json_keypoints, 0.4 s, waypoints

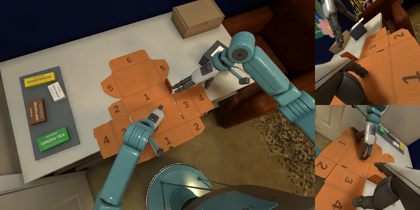R 507 -194 865, -6 -23 -97, 27 93 -24, 96, tips 24 22 126, 26 143 98, 4 151 106. L 460 21 767, 1 0 -100, -57 82 -1, 96, tips 15 9 124, 21 -103 125, 4 -103 125. Base. Camera 345 125 1454, 25 -20 -95, -43 -90 8
{"right": {"points": [514.5, -166.3, 981.2, 491.2, -247.8, 878.4, 523.0, -139.7, 850.8], "thumb": [23.7, 22.4, 126.0], "index": [26.4, 142.9, 97.9], "middle": [4.3, 150.7, 105.6]}, "left": {"points": [458.9, 21.4, 887.3, 427.0, 68.7, 766.8, 493.3, -26.5, 767.7], "thumb": [15.4, 9.2, 123.7], "index": [20.7, -103.2, 125.1], "middle": [4.2, -103.4, 125.2]}, "base": [0.0, 0.0, 0.000]}

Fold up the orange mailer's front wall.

{"right": {"points": [404.7, -205.2, 943.6, 379.1, -275.2, 833.1, 418.5, -167.4, 816.5], "thumb": [22.7, 24.7, 124.9], "index": [26.7, 145.5, 94.2], "middle": [4.3, 155.6, 99.7]}, "left": {"points": [494.6, 19.8, 891.9, 479.7, 77.5, 772.8, 511.3, -33.8, 771.1], "thumb": [15.5, 9.5, 123.6], "index": [20.6, -103.4, 125.2], "middle": [4.3, -103.1, 125.2]}}
